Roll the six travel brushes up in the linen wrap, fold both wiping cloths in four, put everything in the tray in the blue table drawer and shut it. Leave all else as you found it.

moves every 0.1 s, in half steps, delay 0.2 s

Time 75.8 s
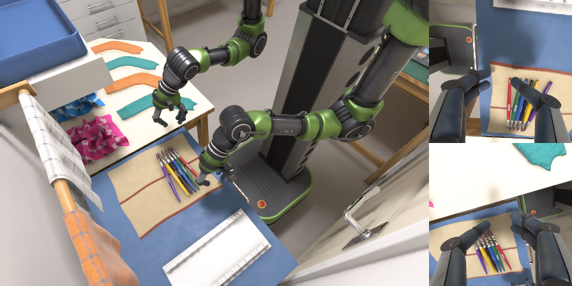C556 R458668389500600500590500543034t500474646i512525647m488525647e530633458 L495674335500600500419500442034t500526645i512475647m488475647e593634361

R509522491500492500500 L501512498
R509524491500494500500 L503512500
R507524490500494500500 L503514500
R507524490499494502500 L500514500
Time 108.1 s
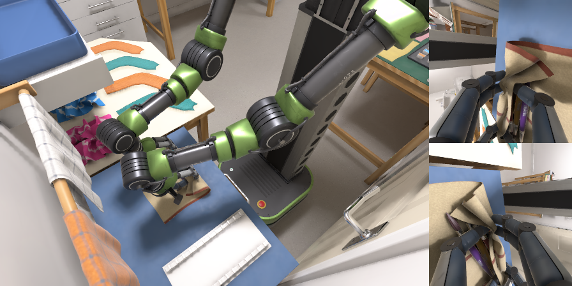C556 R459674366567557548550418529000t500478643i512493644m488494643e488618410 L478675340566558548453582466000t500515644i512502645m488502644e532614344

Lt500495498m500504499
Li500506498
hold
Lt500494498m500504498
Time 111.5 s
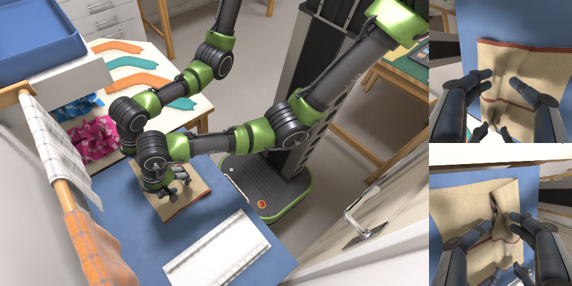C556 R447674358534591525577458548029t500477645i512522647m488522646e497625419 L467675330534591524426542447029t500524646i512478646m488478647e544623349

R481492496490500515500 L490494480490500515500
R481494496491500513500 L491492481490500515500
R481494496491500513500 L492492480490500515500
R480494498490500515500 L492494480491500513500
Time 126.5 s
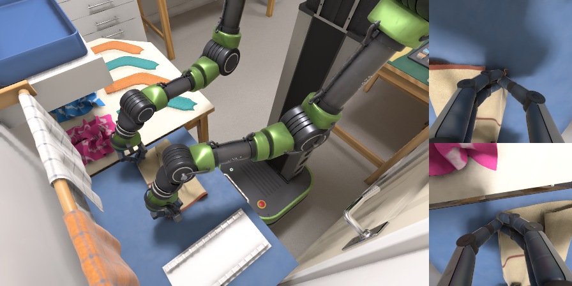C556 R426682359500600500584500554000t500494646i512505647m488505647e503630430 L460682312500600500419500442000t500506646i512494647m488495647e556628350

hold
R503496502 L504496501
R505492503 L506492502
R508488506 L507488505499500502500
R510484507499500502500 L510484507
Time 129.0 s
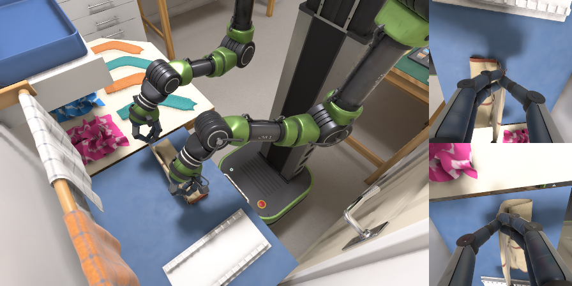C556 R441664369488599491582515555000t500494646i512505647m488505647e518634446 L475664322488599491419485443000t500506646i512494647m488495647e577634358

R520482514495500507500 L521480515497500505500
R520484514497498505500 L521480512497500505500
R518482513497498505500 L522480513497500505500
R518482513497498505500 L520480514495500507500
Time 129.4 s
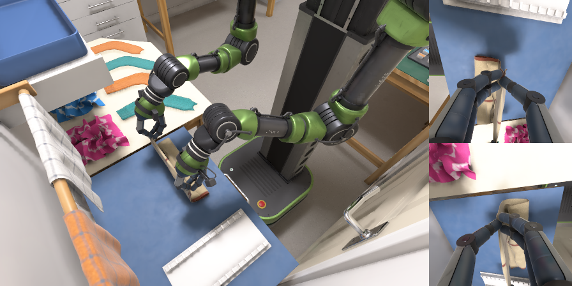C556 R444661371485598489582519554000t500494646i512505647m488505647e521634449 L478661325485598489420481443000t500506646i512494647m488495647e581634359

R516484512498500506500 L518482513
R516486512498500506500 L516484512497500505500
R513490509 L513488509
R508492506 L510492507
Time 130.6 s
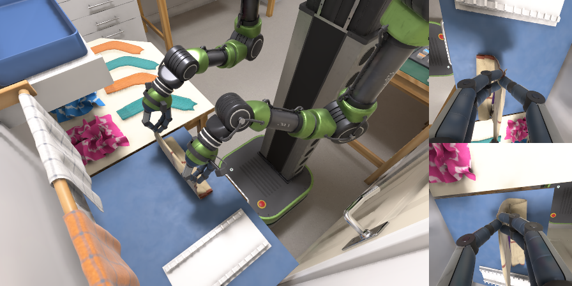C556 R448658375480597486580524555000t500494646i512505647m488505647e526634455 L482656328480597486421476444000t500506646i512494647m488495647e588634360

R521512515497500505500 L521514515497500505500
R524514517 L524514517497500505500
R526516519497500505500 L526516519497500505500
R526516519497500505500 L527518517497500505500
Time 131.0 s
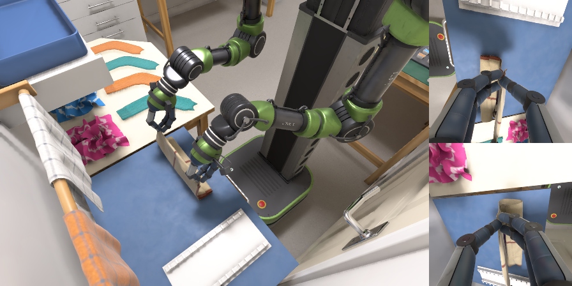C556 R451659377478596485580527554000t500494646i512505647m488505647e529634458 L485659330478596485421473444000t500506646i512494647m488495647e592634361

R526518519497500505500 L526520516
R524520517497498505500 L524522517498500503500
R521522515 L521524515497500505500
R520524514498500503500 L520528514
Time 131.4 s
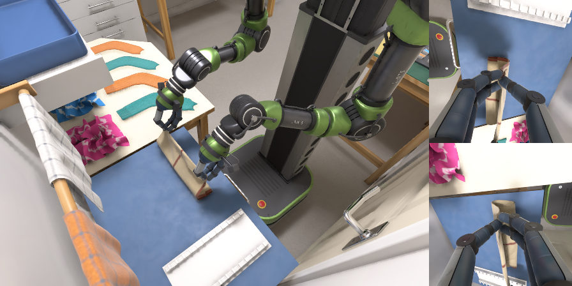C556 R455663380475595483579530554000t500494646i512505647m488505647e534632465 L490662333476596483422470445000t500506646i512494647m488495647e600633362

R518526513498500503500 L518528513497500505500
R516528512497500505500 L517530510
R515530510497498505500 L516530512498500503500
R513530509 L515530510498500503500
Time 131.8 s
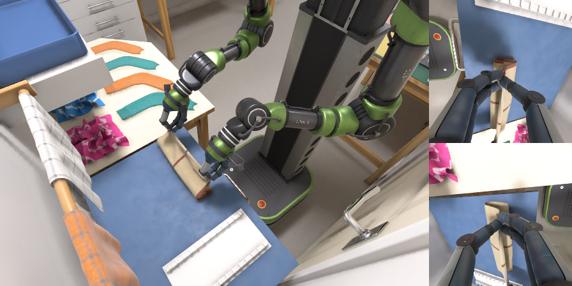C556 R458667382473595481578533554000t500494646i512505647m488505647e537631470 L493667335473594481423467445000t500506646i512494647m488495647e606632362

R513530509498498503500 L515530510497500505500
R513530509498500503500 L516530509
R513526509499500504500 L516528509498500503500
R511522508499500504500 L511524508
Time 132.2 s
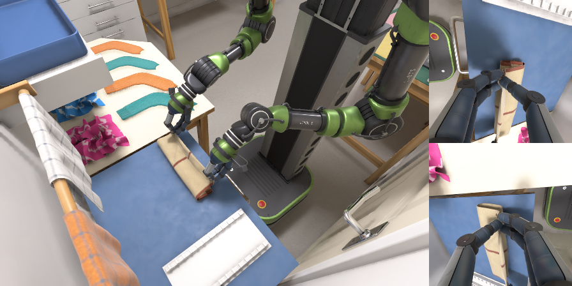C556 R461673384472594479577535554000t500494646i512505647m488505647e540629474 L495673337471594479424465446000t500506646i512494647m488495647e610631361

R508518506 L508518506499500502500
R505512503 L507512505499500502500
hold
R502502501
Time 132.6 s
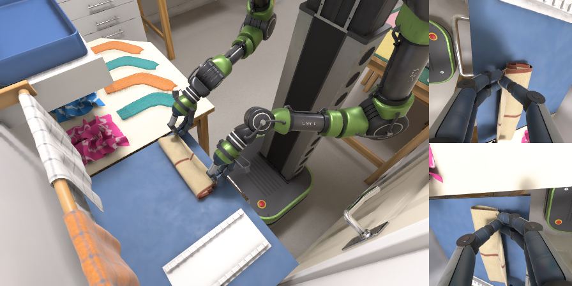C556 R462677385470593479576537554000t500494646i512505647m488505647e541628478 L497677338470593478424463446000t500506646i512494647m488495647e613630360

hold
hold
hold
hold
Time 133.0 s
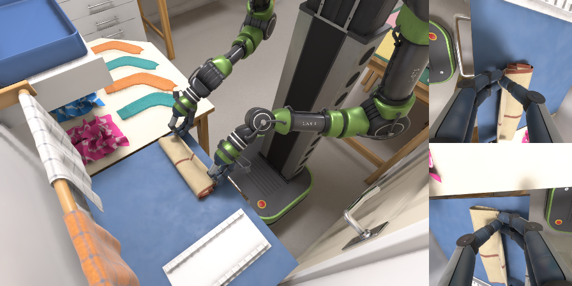C556 R463677385470593479576537554000t500494646i512505647m488505647e541628478 L497677338470593478424463446000t500506646i512494647m488495647e614630360

hold
hold
R498498499 L498500499
R495496497 L493498495
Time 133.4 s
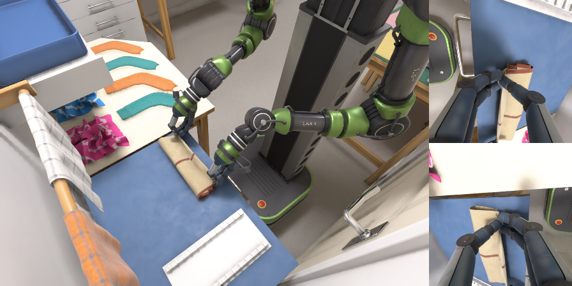C556 R463677385470593479576537554000t500494646i512505647m488505647e541628478 L497677338470593478424463446000t500506646i512494647m488495647e614630360

R490494493498502499500 L489496492501500498500
R487494491 L484494488
R482492487500504497500 L480492486
R479492485501504496500 L477490481501500498500
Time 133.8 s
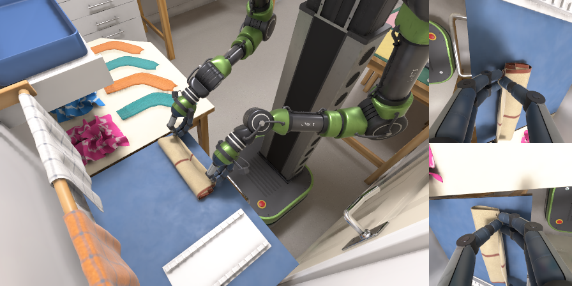C556 R461677384470593478576537553000t500494646i512505647m488505647e540629476 L495677337470593479424463446000t500506646i512494647m488495647e612631361

R477490484501504496500 L474490481502500497500
R477490484501504496500 L473492479502500497500
R474492484503504495500 L472494480503500495500
R474494481503502495500 L472494480503500495500
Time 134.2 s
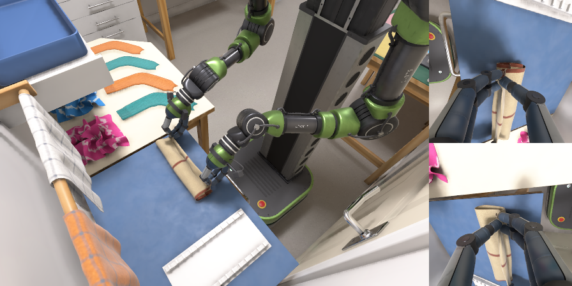C556 R458675381472594479578535551000t500494646i512505647m488505647e538630472 L491675334472594479424465446000t500506646i512494647m488495647e608632362

R474496481503502495500 L472494480503500495500
R474496481503500495500 L472496480503500495500
R471498482505500493500 L474498481505500493500
R471498482505500493500 L472498480505500493500
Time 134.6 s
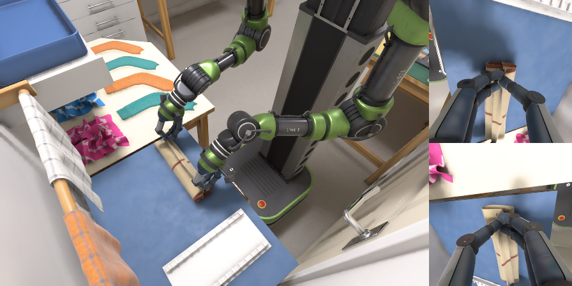C556 R453675378474595482580531551000t500494646i512505647m488505647e535632466 L486675330475595482423469445000t500506646i512494647m488495647e600633362

R472498480505500493500 L473498479505500493500
R472498480505500493500 L472498480503500495500
R472498480505500493500 L472498480503500495500
R474498481505500493500 L474498481505500493500
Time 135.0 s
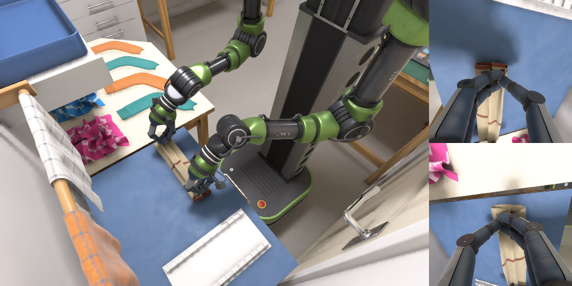C556 R448675374478596484581527552000t500494646i512505647m488505647e530633459 L481675327479596485421474444000t500506646i512494647m488495647e592634361

R474498481505500493500 L474498481505500493500
R472498480505500493500 L472498480505500493500
R470500481505500493500 L472500480505500493500
R471500482505500493500 L472502480506500492500
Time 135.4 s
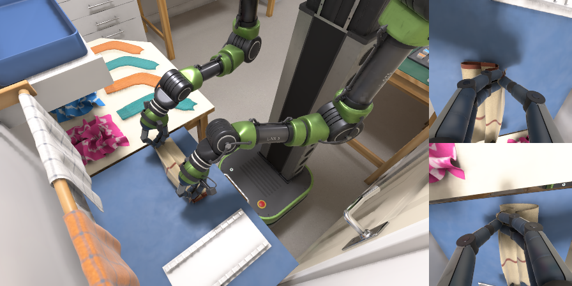C556 R442675370483598488582521553000t500494646i512505647m488505647e523634450 L475675323483598488420479443000t500506646i512494647m488495647e582634359

R472502480505500493500 L473502479505500493500
R474502481505500493500 L472502480505500493500
R472502480505502493500 L472502480506500492500
R472502480506502492500 L472502480506500492500
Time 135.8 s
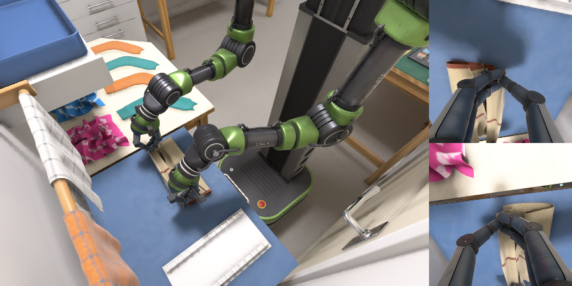C556 R437675367487599491583516553000t500494646i512505647m488505647e518634445 L471675319487599491419484443000t500506646i512494647m488495647e576634357

R472504480506500492500 L473502479506500492500
R472504480506500492500 L474504481505500493500
R473504483505500493500 L474504481505500493500
R474504481505500493500 L474504481505500493500
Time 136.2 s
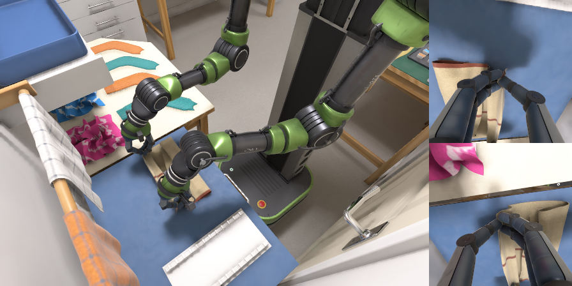C556 R432676363492600494584510553000t500494646i512505647m488505647e512633439 L466676316492600495419491442000t500506646i512494647m488495647e568632355

R474504481505500493500 L472504480505500493500
R474506481505500493500 L474506481505498493500
R474506484503500495500 L477506484505498493500
R478504487503500495500 L482504484503500495500
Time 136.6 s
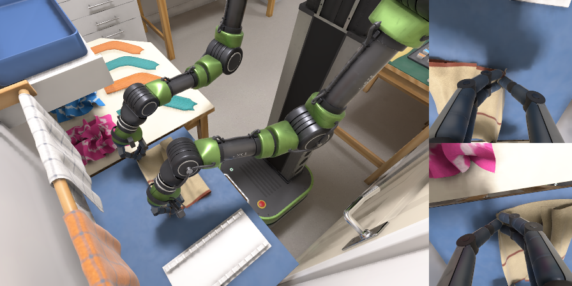C556 R426678359497600498584503553000t500494646i512505647m488505647e504630431 L460678312497600498419496442000t500506646i512494647m488495647e558629351

R485502490 L486502488
R492500494502500497500 L491502491501500498500
R497500498 L495500497
R498498499
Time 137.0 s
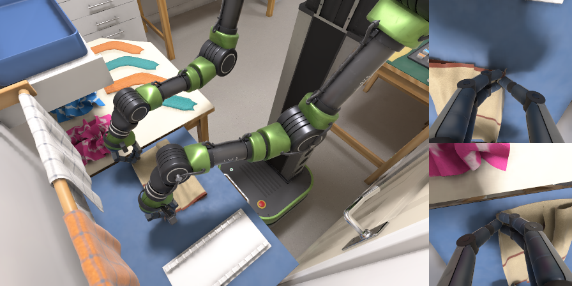C556 R423679357500600499584500554000t500494646i512505647m488505647e500629428 L457679310500600500419499442000t500506646i512494647m488495647e554627349

hold
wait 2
R503496502 L504496501
R505494503 L504494501
R507490505 L505490503
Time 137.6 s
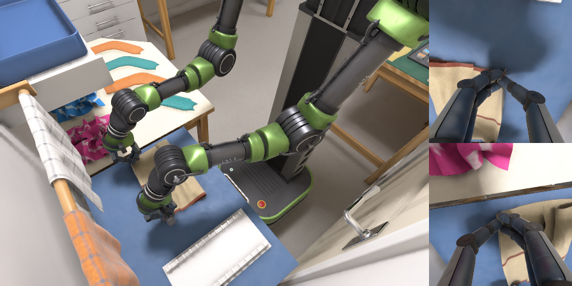C556 R423679357500600500584500554000t500494646i512505647m488505647e499628427 L456679309500600500419500442000t500506646i512494647m488495647e552627348

R507486505 L507486505
R508482506 L510482507
R510480507 L513480506
R511478508 L513480506
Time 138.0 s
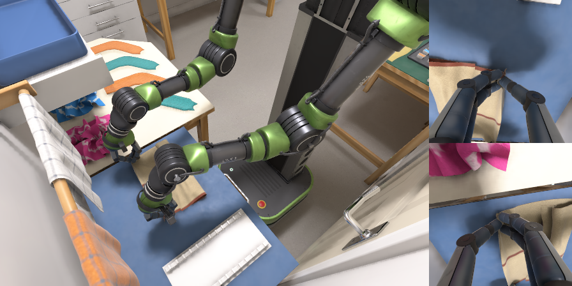C556 R423677357500600500584500554000t500494646i512505647m488505647e500629427 L457677310500600500419500442000t500506646i512494647m488495647e553627348

R511478508 L511478508
R511478508 L511478508
R511478508500500503500 L511478508
R511480508 L511478508499500502500
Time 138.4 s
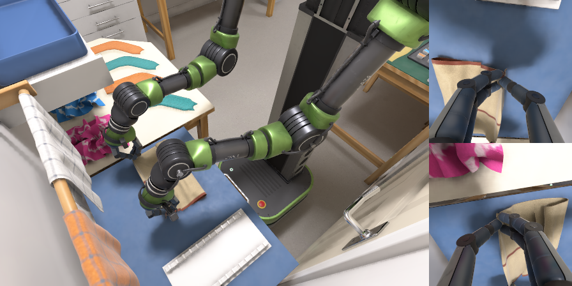C556 R425674358500600500584500554000t500494646i512505647m488505647e501629428 L459674311500600500419500442000t500506646i512494647m488495647e555628349

R513482509499500502500 L513478509
R513480509499500502500 L514478508499500502500
R513480509498500503500 L514480508499500502500
R513482509 L513480509498500503500
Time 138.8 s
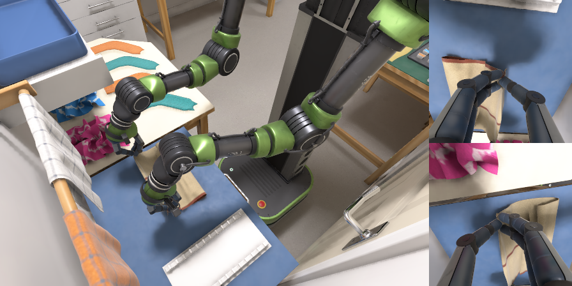C556 R427670360499600500584501554000t500494646i512505647m488505647e502630430 L460670312499600500419499442000t500506646i512494647m488495647e556629350

R513482509498500503500 L513480509
R513482509 L513480509498500503500
R513482509498500503500 L513480509
R513484509 L515480510498500503500
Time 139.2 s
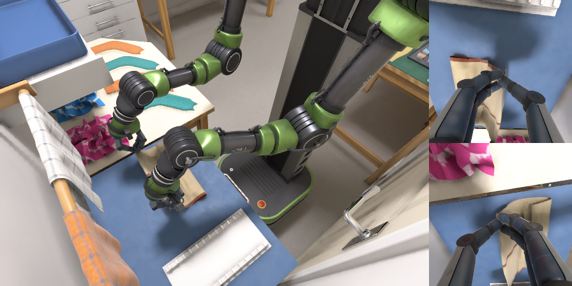C556 R429667361497600498584503554000t500494646i512505647m488505647e505631432 L463667314498600498419497442000t500506646i512494647m488495647e559629351

R513484509499500502500 L516480509
R513484509499500502500 L516480509498500503500
R513484509498500503500 L516482509
R515484510 L515482510498500503500
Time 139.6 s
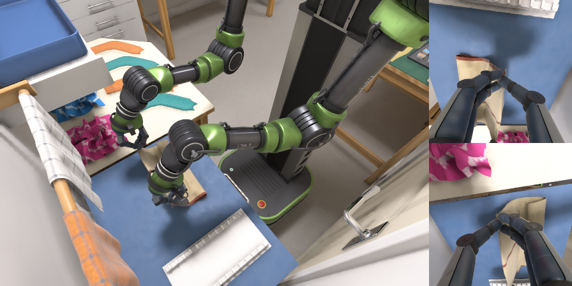C556 R431664363496600497584505554000t500494646i512505647m488505647e507632434 L465663316496600497419495442000t500506646i512494647m488495647e562631353

R515484510498500503500 L515482510
R515484510 L515482510499500502500
R513486509498500503500 L516480509499500502500
R513486509 L516480509498500503500
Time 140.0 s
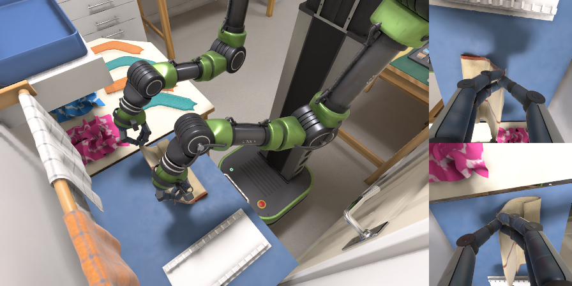C556 R433661364494600496584507554000t500494646i512505647m488505647e509632436 L467660317494600496419493442000t500506646i512494647m488495647e564631353

R513486509 L515482510
R513486509499500502500 L515484510
R511488508 L513486509499500502500
R510492507500500503500 L511488505
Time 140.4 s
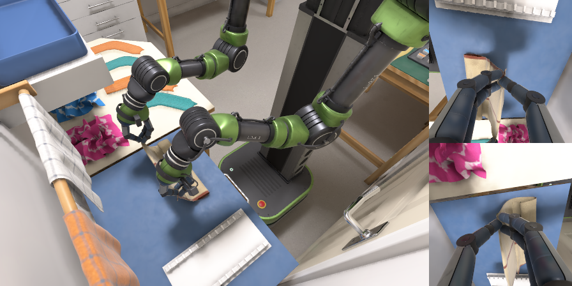C556 R435659366493600495584509553000t500494646i512505647m488505647e511633438 L470657319492600495419491442000t500506646i512494647m488495647e567632354

R507494505 L508492503
R505496503499500502500
hold
L502498501
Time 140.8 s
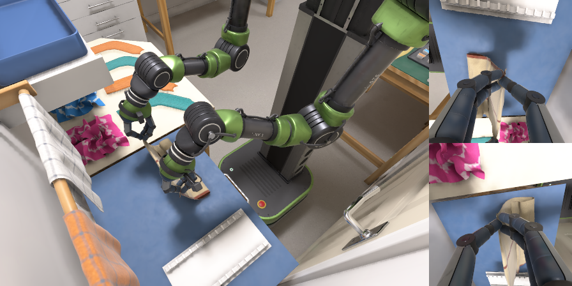C556 R437657367492599494584510554000t500494646i512505647m488505647e512633439 L471655320492599494419490442000t500506646i512494647m488495647e568632355

hold
hold
L503496502499500502500
R503496502 L505492503
R505492503 L508490503
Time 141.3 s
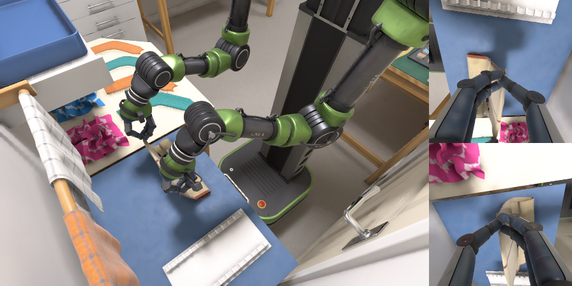C556 R437657367491599494584511553000t500494646i512505647m488505647e512633439 L471655320492599494419490442000t500506646i512494647m488495647e568632355

R508490506499500502500 L509486504499500502500
R508490506 L511486505
R508490506498500503500 L511486508499500502500
R508490506 L510484507499500502500
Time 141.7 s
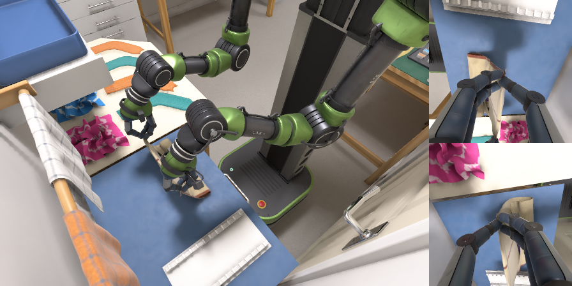C556 R438656367491599493584511553000t500494646i512505647m488505647e513633440 L472653321491599494419489442000t500506646i512494647m488495647e569632356

R508490506 L510484507
R508490506499500502500 L510484507499500502500
R508492506 L510486507
R507492505 L509488504499500502500
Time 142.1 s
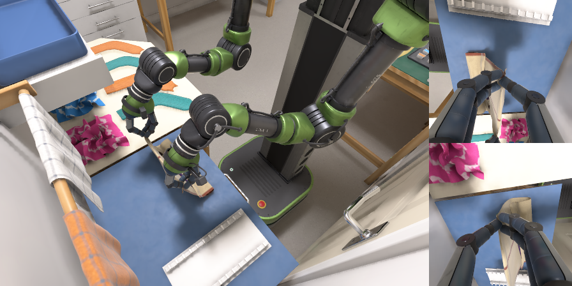C556 R439655368490599492584513553000t500494646i512505647m488505647e514633441 L474651322490599493419488442000t500506646i512494647m488495647e570633356

R505492503500500503500 L508490503499500502500
hold
hold
hold
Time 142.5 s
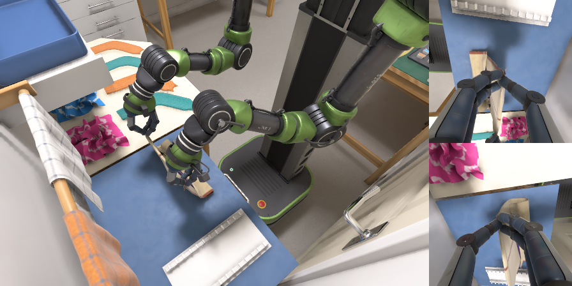C556 R440653369489599492584514553000t500494646i512505647m488505647e515634442 L475649322489599492419486442000t500506646i512494647m488495647e571633356

hold
hold
hold
R505500503 L505498503
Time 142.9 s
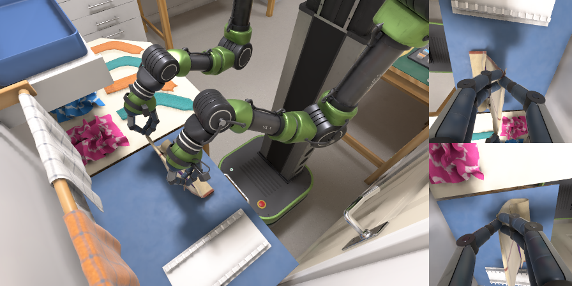C556 R440653369488599492583514553000t500494646i512505647m488505647e515634442 L475648323489599492419486442000t500506646i512494647m488495647e571633356

R507500505 L510498507
R511500508499500502500 L516500509499500502500
R515500510 L521502512
R520500514 L527504517498500503500
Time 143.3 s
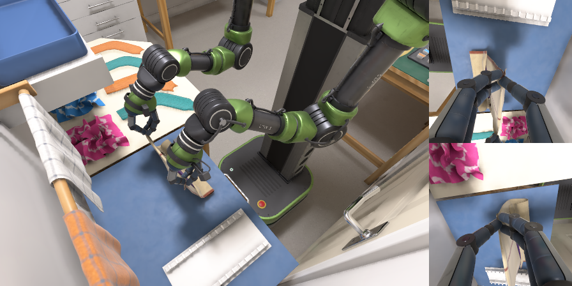C556 R440653369488599492583514553000t500494646i512505647m488505647e515634442 L475648323489599492419486442000t500506646i512494647m488495647e572633356

R522500513499498502500 L530502519
R524502515498498503500 L535504520
R524502515 L532504520499500502500
R523504516 L532508520499500502500
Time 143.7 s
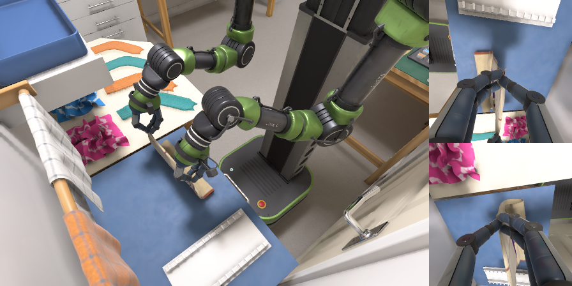C556 R444654371487599491583515554000t500494646i512505647m488505647e519634446 L480649326487599491420484442000t500506646i512494647m488495647e579634359

R523506516499498502500 L532510520
R524508517 L532512520499500502500
R524510517 L532514520
R524512517 L530514519
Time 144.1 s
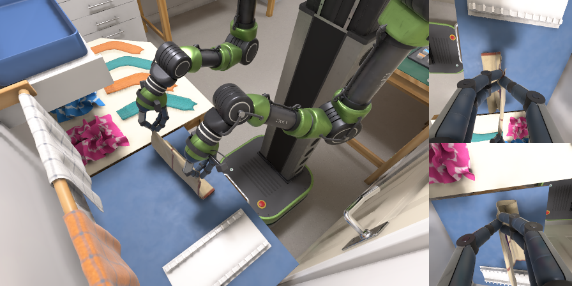C556 R447654374486599490582517554000t500494646i512505647m488505647e522634449 L485651329486599491420483443000t500506646i512494647m488495647e584634360

R526514516 L529514518
R526514516 L529516518
R524514517502498501500 L529518518
R524514517 L529518518
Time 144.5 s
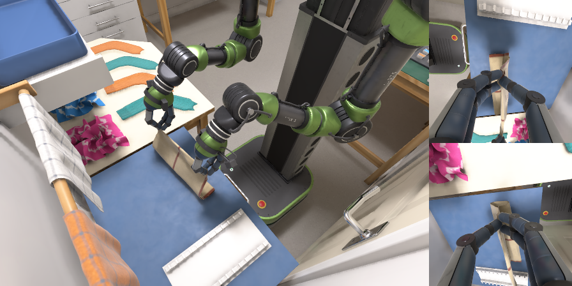C556 R451657376486598490582517555000t500494646i512505647m488505647e526634454 L490653333486598490420483443000t500506646i512494647m488495647e591634361

R524514517 L529518518
R523516516 L529520518
R523520516501498498500 L527522517501500498500
R521522515502498497500 L524524515502500497500
